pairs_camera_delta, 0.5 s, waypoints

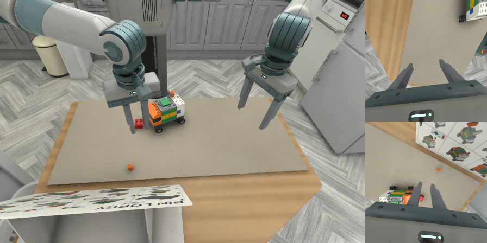R -128 15 586, -4 66 75, -93 25 -28, 30. L 220 -22 623, -5 67 74, -50 -66 56, 90. Base. Camera 594, 5 -67 -74

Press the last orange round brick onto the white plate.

R: position x=-36 y=+103 z=+14 rotation rx=-0.7 ry=-0.3 rz=-0.1 | L: position x=+0 y=+0 z=+0 rotation rx=+0.1 ry=+0.0 rz=+0.0 | base forward=+0 left=+0 turn_left=+0.0
